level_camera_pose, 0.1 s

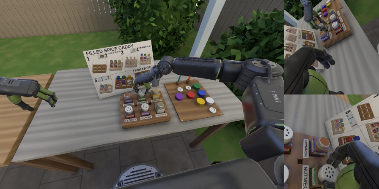R -4 472 418, -3 100 -2, -94 -2 33, 34, tips 15 20 124, 24 69 125, 6 69 126, -10 42 59, -22 40 54. L -399 360 242, 0 100 -1, -94 0 -35, 61, tips 15 -9 125, 24 -85 126, 6 -85 125, -10 -40 66, -21 -39 60. Base. Head -11 50. Camera 571, 0 77 64, 100 0 0
R499618354497600498406498533034t500500500i500500500m500500500r500500500l500500500 L400590311500600499406500465061t500500500i500500500m500500500r500500500l500500500 B500500500 E500500

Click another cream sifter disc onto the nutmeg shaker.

R499618354497600498406498533038t500497500i500503500m500503500 Lm500499500 E501500
